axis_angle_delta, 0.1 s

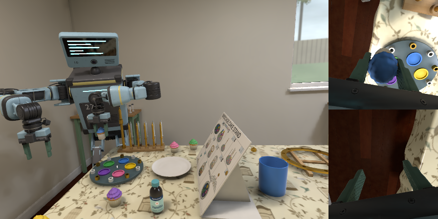R 544 -208 151, -1 1 -100, 0 100 1, 74. L 374 39 165, 0 0 -100, 27 96 0, 46. Base. Camera 1376 251 470, -97 15 -19, 17 98 -6

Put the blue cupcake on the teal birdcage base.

right position: 0.0 0.1 0.0; rotation: -0.55 -0.77 0.30 0.1
left position: 0.1 0.1 0.0; rotation: -0.05 0.97 0.25 0.1; gripper: 4.6
base: 2.7 -2.6 6.8
